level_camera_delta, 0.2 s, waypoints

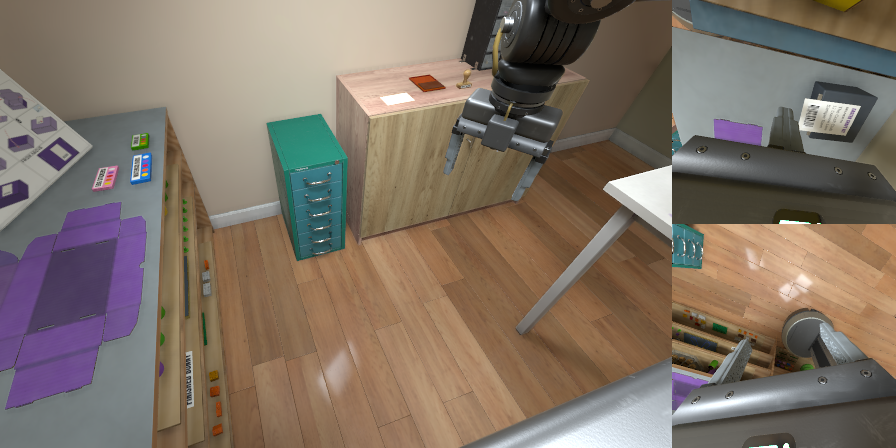R 227 321 399, -1 100 0, 82 1 -57, 96. L -596 516 24, 0 100 0, -96 0 -30, 0. Base. Head -18 47. Camera 672, 0 73 68, 100 0 0

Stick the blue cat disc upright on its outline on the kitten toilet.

R500500500 L524456528500511500540 B500500500
